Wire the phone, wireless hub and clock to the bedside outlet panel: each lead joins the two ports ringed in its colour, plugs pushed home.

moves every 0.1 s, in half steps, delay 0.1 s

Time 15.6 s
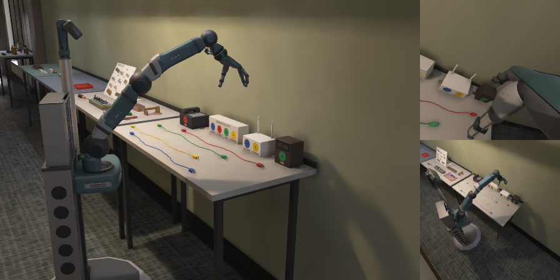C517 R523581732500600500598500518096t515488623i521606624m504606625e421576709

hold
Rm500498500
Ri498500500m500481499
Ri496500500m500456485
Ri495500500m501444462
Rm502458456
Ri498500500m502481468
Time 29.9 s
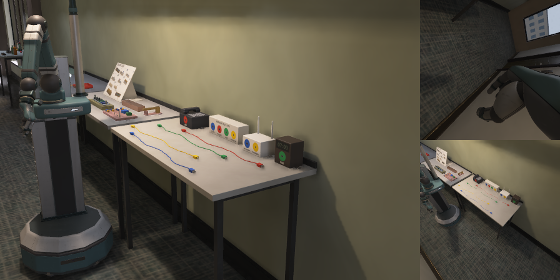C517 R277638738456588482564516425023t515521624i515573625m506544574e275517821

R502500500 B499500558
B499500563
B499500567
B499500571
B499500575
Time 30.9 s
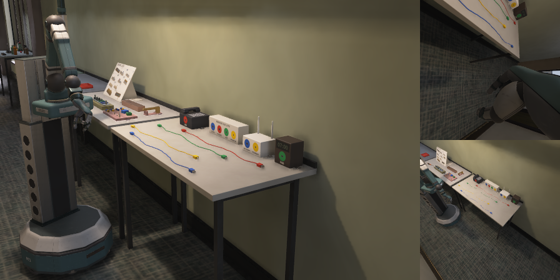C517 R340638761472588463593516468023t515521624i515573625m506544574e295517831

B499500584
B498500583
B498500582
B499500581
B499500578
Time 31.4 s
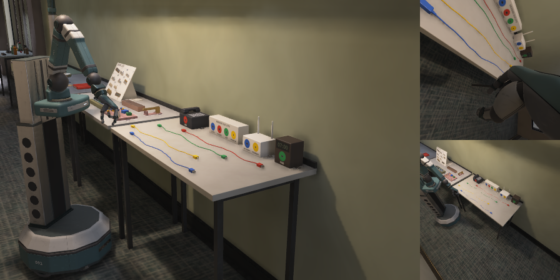C517 R367638789485588456599516499023t515521624i515573625m506544574e303517842

R502500500 B499500576
B499500573
B499500569
B499500564
B499500560
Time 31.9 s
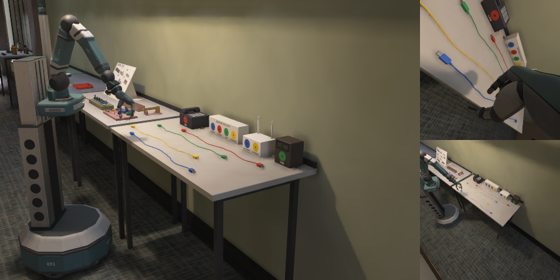C517 R384638820498588453595516526023t515521624i515573625m506544574e307517853

R500500500 B499500555
B499500550
B499500544
R500500500 B500500538
B500500531
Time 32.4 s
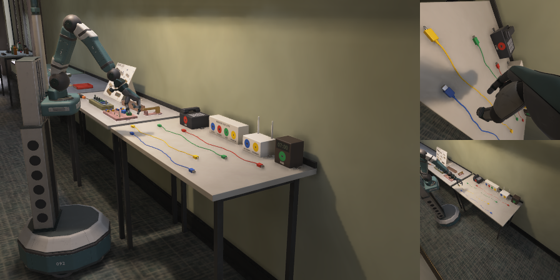C517 R390638844507588454588516544023t515521624i515573625m506544574e308517862

B500500525
R500500498 B499500518
B499500511
B500500505
hold
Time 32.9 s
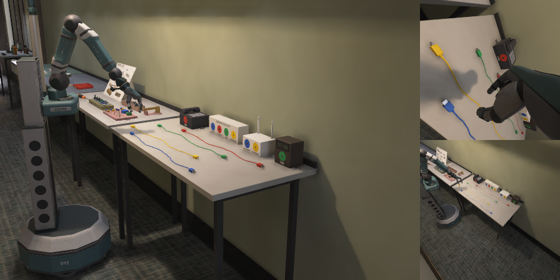C517 R391638853510588454585516551023t515521624i515573625m506544574e308517865

hold
hold
R487522492498500498500
R476548485496498497500
R467566480493498495500
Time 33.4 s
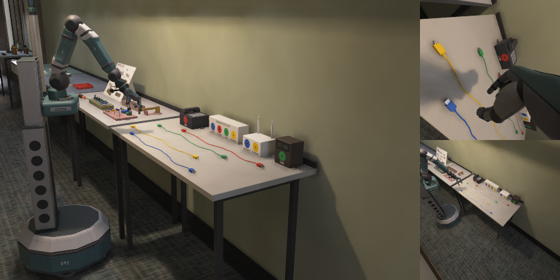C517 R389642852511588453585516551023t515521624i515573625m506544574e309517865

R463574476491498493500
R465566478491498495500
R472552483494498497500
R485528490
hold
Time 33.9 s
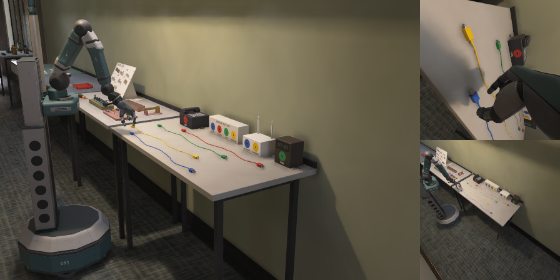C517 R381658847516584448584516551023t515521624i515573625m506544574e322523861

R500500500
hold
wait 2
R511514495500500498500t500501500i500499500
R523530491498500498500t500505500i500495500m500500498
R521538491t500501500i500499500m500500501
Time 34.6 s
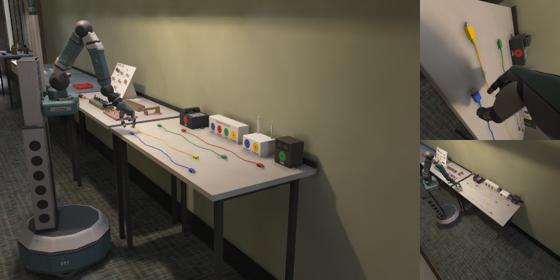C517 R382659846516584448585515551023t515521624i515573625m506544574e325525861

R511534495t500505499i500496499m500500499
R504528500t500501500i500498500m500500501
R502522500t500502500i500496500
R500512500t500503500i501496500m500500497
Rt500498500i500501500m500500501
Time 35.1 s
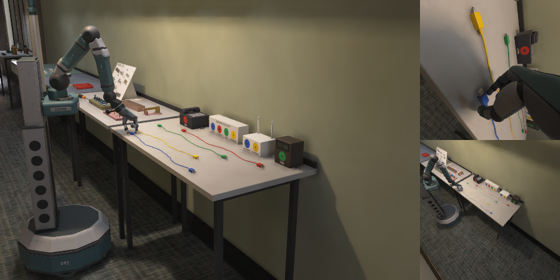C517 R385668845517583447585516551016t516525624i515569625m506543574e334532859

Rt500502500i501497500m499500500
Rt500503500i501496500m500500498
Rm500500497
Rt500504499i501496499m500500497
Ri501496499m500500497
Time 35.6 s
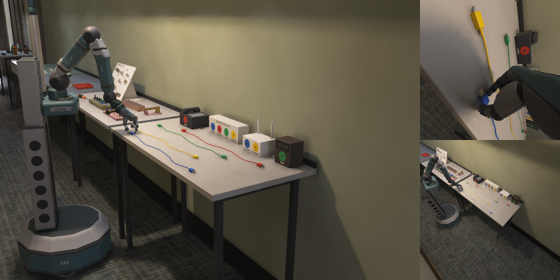C517 R385668845517583447585515551012t516528624i515566625m506543571e334532859

Rt500503500m500500497
Ri500498500
Rm500501498
R502502498504506503500i500498500
R506500497515516508500t500502500i500497500
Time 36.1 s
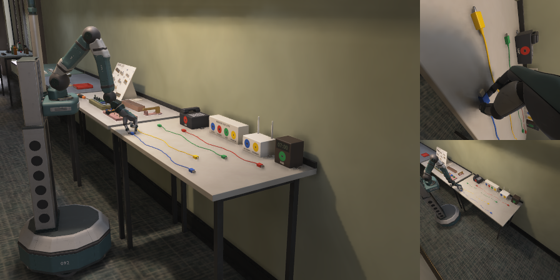C517 R385668845517583447585515551007t516531624i516563624m506544567e334532859

R510500499522524511500
R512500499522528511500t500503499
R510500499521530509500t500505499
R510500499521530507500i500499500
R512500499521530505500
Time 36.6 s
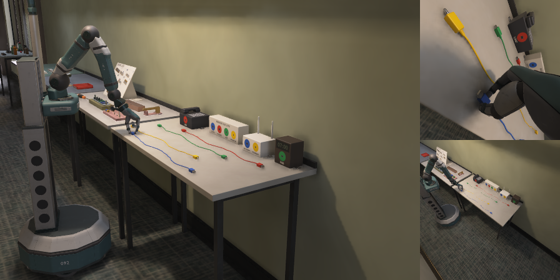C517 R387668845499592461593515534007t515530624i516560624m506544566e333531858

R512500499519532506500
R512502497519532504500
R512502497518532502500
R510502497518532502500
R509502495518532502500
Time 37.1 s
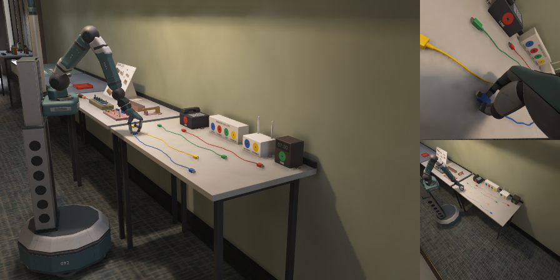C517 R389668845487597480598515509007t515531624i516561624m506544566e333531857

R509502495518534500500
R509502495516534498500
R509502493516532498500
R507502491516534496500
R507502491516534496500
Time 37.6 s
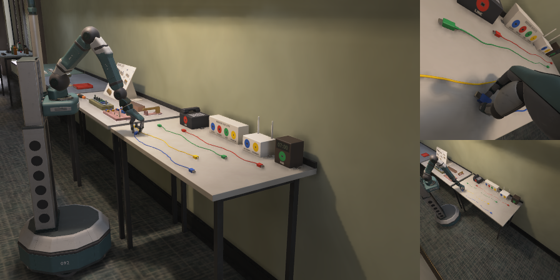C517 R392668845484599501597516480007t515531624i516561625m506544566e334532855

R507502493515534494500
R507502493515534494500
R505502493515532494500
R505502491515532492500
R503502492515534490500
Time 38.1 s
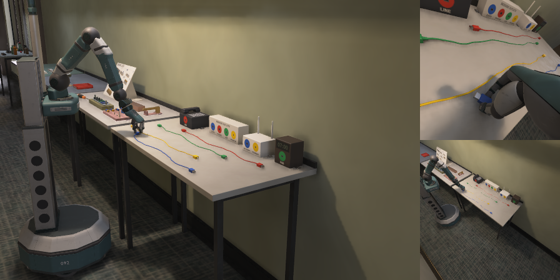C517 R394668844493598519587516453007t515531624i516561625m506544566e335533854

R503502492515532488500
R503504492515532488500
R501504492515532488500
R501504492514530486500
R501504492514530484500
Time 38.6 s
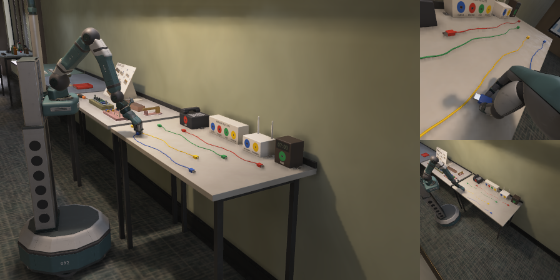C517 R395668842511594533571516431007t515531624i516561625m506544566e335534852

R499504492514528482500
R499504494514528480500
R499506494515528478500
R499506494513526478500t501505499i500498500
R500506496513524476500
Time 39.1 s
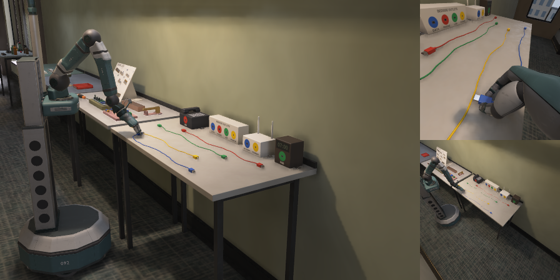C517 R397668840537584539552515416007t515531624i516561625m506544566e337536850

R500508498513522474500
R500508500513520472500
R500508500512518470500
R498508500512518470500
R500510498512516470500
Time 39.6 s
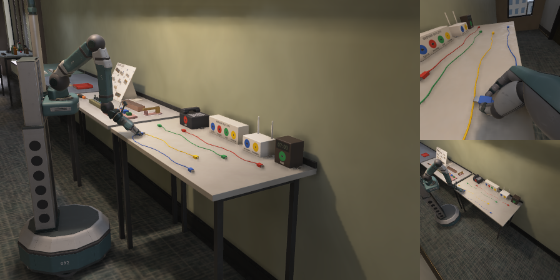C517 R397669840564567538539515409007t516531624i516561625m506544566e343544848

R500510498512514468500
R500508500510512468500
R500508502509508473500
R500506502506506481500
R500504500503502492500
